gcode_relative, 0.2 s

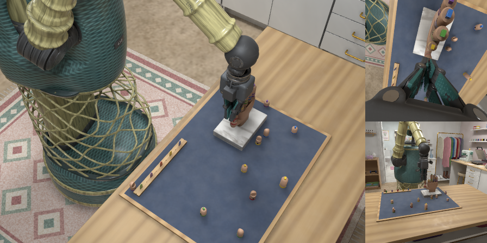R 693 -171 163, 0 -1 -100, 99 -17 0, 3. Camera 912 -982 1168, -26 56 -79, 90 43 1

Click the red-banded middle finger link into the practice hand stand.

G91 G1 X0.0 Y0.4 Z-4.2 A0.0 B0.0 C0.0 S0.0
